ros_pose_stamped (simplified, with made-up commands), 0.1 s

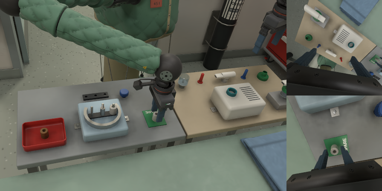R 664 -428 37, 0 0 -100, -94 33 0, 41. L 742 -21 252, 0 0 -100, 0 -100 0, 110. Camera 1117 -939 752, -53 50 -68, 60 79 12
right_pose: {position: {x: 0.6635, y: -0.4276, z: 0.0366}, orientation: {x: 0.578, y: -0.816, z: -0.001, w: 0.002}}
right_gripper: {position: 0.0408}
left_pose: {position: {x: 0.7423, y: -0.0215, z: 0.2520}, orientation: {x: -1.000, y: 0.000, z: 0.001, w: 0.001}}
left_gripper: {position: 0.1100}

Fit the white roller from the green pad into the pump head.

right_pose: {position: {x: 0.6629, y: -0.4270, z: 0.0340}, orientation: {x: 0.578, y: -0.816, z: 0.000, w: 0.002}}
left_pose: {position: {x: 0.7422, y: -0.0209, z: 0.2518}, orientation: {x: -1.000, y: 0.000, z: 0.000, w: 0.001}}
